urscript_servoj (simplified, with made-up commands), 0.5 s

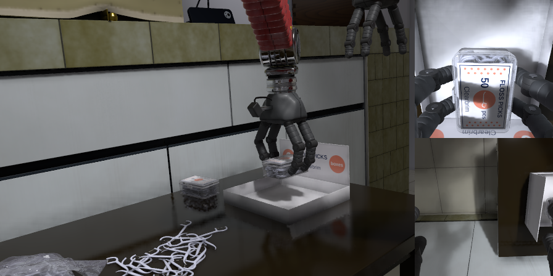R joints 132 15 -82 101 107 -98 -2, 511 13 294, 0 0 -100, 0 100 0, 126, tips 18 -74 147, 18 74 147, -18 74 147, -18 -74 147. L joints -40 139 46 107 -79 60 57, 582 240 75, 0 1 -100, 100 1 0, 51, tips 18 33 146, 18 -34 146, -18 -34 146, -18 33 146. Torso joints 83. Camera 61 794 260, 81 -57 -15, -58 -81 -8
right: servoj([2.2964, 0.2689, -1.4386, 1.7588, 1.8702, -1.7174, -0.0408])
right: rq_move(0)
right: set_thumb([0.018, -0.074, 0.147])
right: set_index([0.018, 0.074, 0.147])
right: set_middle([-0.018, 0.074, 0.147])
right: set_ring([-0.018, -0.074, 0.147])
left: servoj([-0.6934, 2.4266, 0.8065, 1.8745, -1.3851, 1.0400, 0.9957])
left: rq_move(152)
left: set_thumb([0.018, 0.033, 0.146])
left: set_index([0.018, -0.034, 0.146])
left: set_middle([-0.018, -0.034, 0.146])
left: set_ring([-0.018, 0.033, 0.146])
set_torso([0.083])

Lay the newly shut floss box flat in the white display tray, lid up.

right: servoj([2.2910, 0.2694, -1.4414, 1.7591, 1.8676, -1.7145, -0.0422])
left: servoj([-0.7600, 2.4373, 0.8930, 1.8753, -1.4228, 1.0791, 1.0514])
left: rq_move(182)
left: set_thumb([0.018, 0.023, 0.144])
left: set_index([0.018, -0.017, 0.143])
left: set_middle([-0.018, -0.018, 0.143])
left: set_ring([-0.018, 0.018, 0.143])
set_torso([0.085])
